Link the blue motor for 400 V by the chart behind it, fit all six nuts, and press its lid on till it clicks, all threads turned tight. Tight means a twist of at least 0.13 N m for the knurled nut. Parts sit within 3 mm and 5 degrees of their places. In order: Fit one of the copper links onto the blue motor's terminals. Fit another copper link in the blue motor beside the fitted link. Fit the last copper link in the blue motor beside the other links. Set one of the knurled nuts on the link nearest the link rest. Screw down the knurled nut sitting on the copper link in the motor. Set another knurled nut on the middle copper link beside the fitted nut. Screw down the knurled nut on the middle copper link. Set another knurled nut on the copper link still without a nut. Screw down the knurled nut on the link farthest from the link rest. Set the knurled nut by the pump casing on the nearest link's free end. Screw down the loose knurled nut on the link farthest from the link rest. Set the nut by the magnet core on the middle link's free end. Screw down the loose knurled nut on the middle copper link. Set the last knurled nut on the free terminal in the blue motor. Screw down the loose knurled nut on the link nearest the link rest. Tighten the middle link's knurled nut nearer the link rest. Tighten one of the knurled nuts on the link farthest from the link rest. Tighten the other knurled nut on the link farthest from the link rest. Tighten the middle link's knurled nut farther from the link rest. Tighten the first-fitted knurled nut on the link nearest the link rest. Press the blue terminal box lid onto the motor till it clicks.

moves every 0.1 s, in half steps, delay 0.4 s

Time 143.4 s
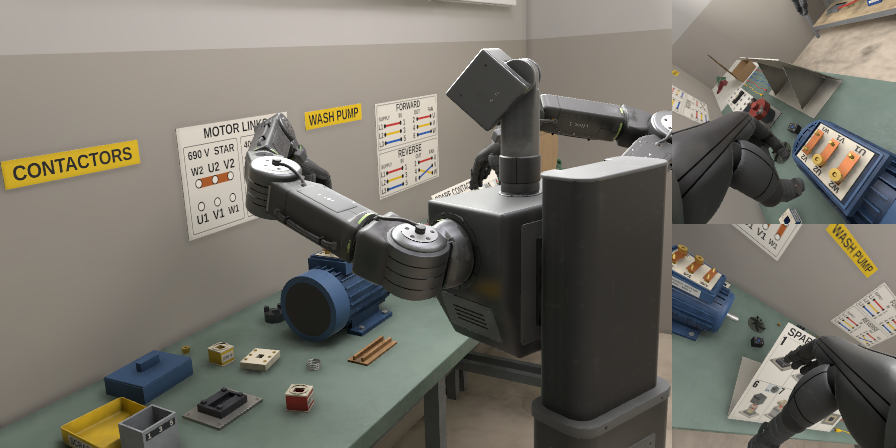C514 R588577621500600500446500584081t513490603i518589604m503590605r489590602l476588586e674552595 L484584622499600499431499428016t513480604i513441605m505464562r491466554l482467547e471554536

L385578448500448500500l500500501
L387578448500448502500l500500501
L387578450500446502500e475526441
L387576450500448502500l501500501e480524448
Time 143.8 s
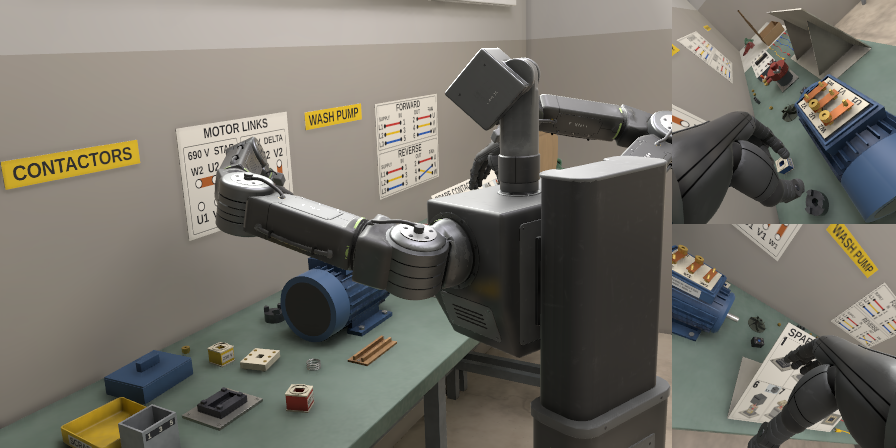C514 R588577621500600500446500584081t513490603i518589604m503590605r489590602l476588586e674552595 L465596614500600499455499410016t513480604i513441605m505463562r491466555l482467548e462559523

L387578450500448500500e485522456
L385578450500448502500
L385578450500448502500
L385576450500448502500
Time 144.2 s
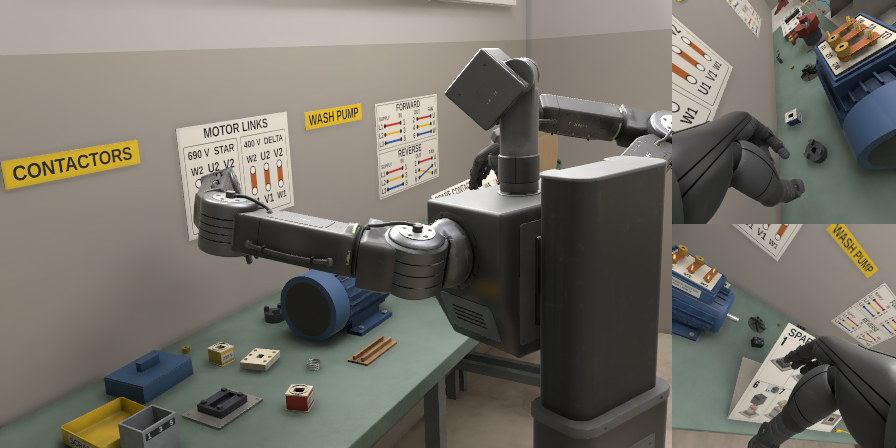C514 R588577621500600500446500584081t513490603i518589604m503590605r489590602l476588586e674552595 L446609606500600499484499401016t513480604i513441605m505463562r491466556l482467549e457564512

L387580450500448502500
L396582455500448502500
L418578464500456502500
L446568474500468502500e499524510
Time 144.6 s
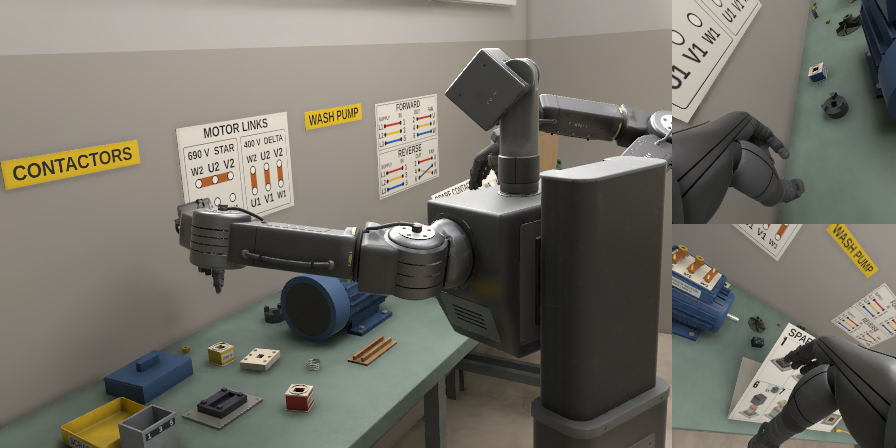C514 R588577621500600500446500584081t513490603i518589604m503590605r489590602l476588586e674552595 L429621599500600499510499400016t513480604i513441605m505463562r491466556l482467550e455569507

L472546486500482502500e501514510
hold
hold
hold
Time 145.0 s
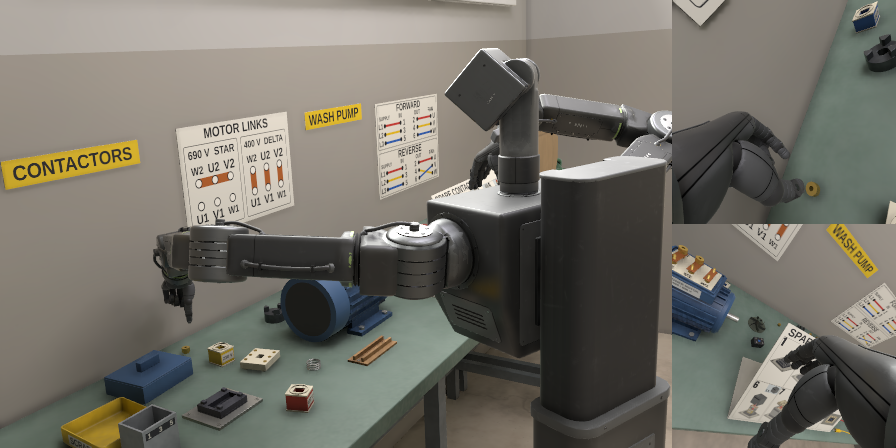C514 R588577621500600500446500584081t513490603i518589604m503590605r489590602l476588586e674552595 L414635593500600499536499407016t513480604i513441605m505463562r491466556l482467550e454574506

hold
hold
hold
L504512497502500500500t500503500i500498500
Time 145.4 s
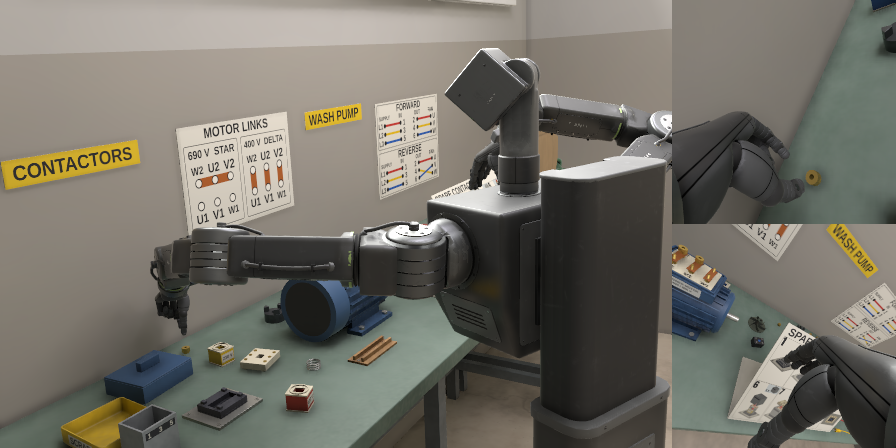C514 R588577621500600500446500584081t513490603i518589604m503590605r489590602l476588586e674552595 L413637592500600499538499408016t513480604i513441605m505463562r491466556l482467550e454574507

L504528497
L504546497
L504554497t500501500
L504552499
L504540499
L502524498
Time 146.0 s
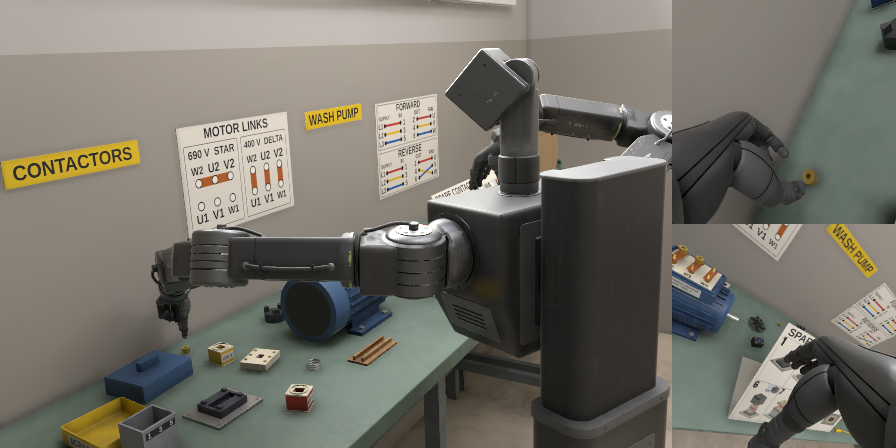C514 R588577621500600500446500584081t513490603i518589604m503590605r489590602l476588586e674552595 L413642592500600500538500408019t512483604i513439605m505463562r491466556l482467550e454576507

hold
hold
hold
hold
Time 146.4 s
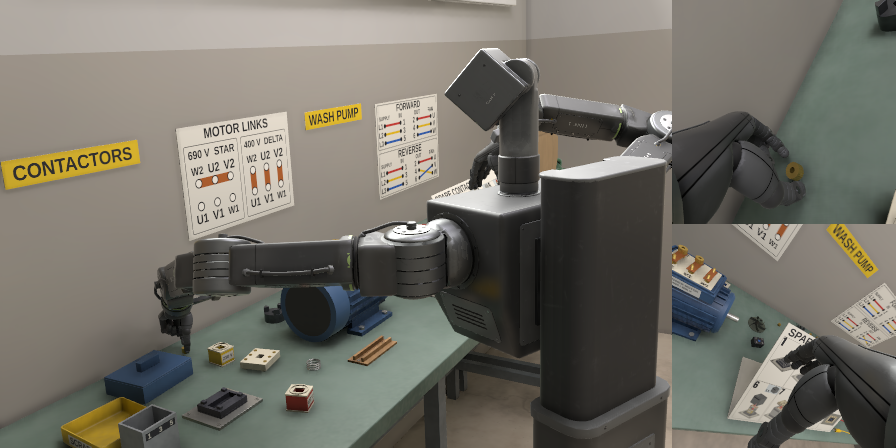C514 R588577621500600500446500584081t513490603i518589604m503590605r489590602l476588586e674552595 L413648593500600500538500408020t512483604i513439605m505463562r491466556l482467550e455580508

L502498500t500495500i499505500
hold
Lt500495500i500505500
Lt500496500i500506500
Lt500496500i501505500
Lt500496500i501506500
